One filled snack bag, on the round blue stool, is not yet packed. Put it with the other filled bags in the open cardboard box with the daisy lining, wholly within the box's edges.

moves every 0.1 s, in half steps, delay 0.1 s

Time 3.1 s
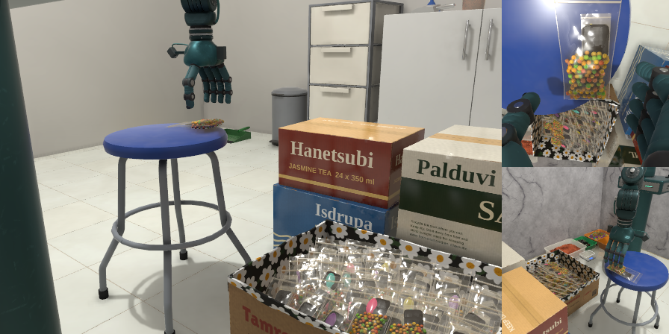C516 R467530534500600499550501587101t500439644i535559647m512559647r488559647l465559647

R499502503502500499500
R500500500
hold
R500502500t500503500i500499500m500499500r500499500l500499500
R498516501t500506500i500496500m500496500r500496500l500496500
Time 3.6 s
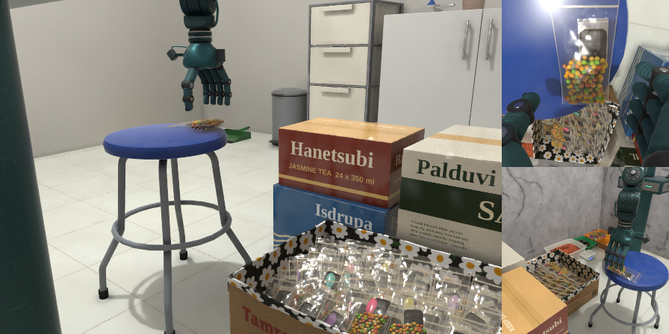C516 R467531535500600500550500587101t500439644i535559647m512559647r488559647l465559647

R496534501500502500500t500505500
R496552501i500496500m500496500r500496500l500496500
R497556499i500496500m500496500r500496500l500496500
R500546500t500502500i500496500m500496500r500496500l500496500
R500530500t500502500i500496500m500496500r500496500l500496500
